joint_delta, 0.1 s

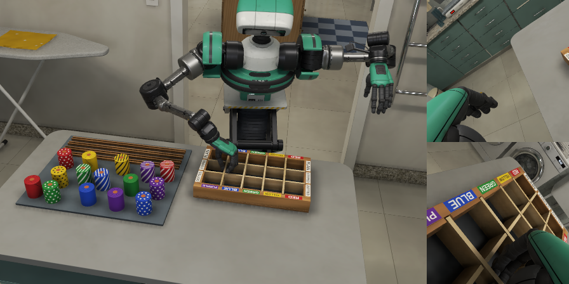R joints 68 51 -56 98 95 -72 -57, 521 -145 49, 15 -2 -99, -4 100 -3, 1, tips 14 39 124, 21 56 125, 4 53 125, -12 50 122, -28 52 109. L joints 110 90 -64 119 89 -88 29, 442 363 293, 0 0 -100, -100 0 0, 96, tips 15 12 123, 21 -106 124, 4 -106 125, -13 -107 122, -28 -104 102. Torso joints 189. Base. Camera 1873 -212 1057, -83 1 -55, 0 100 2

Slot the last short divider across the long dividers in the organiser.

R499498498497499500498499t499504499i500497500m500498500r500499500l501500500 L500499500499500499500500 B500500500
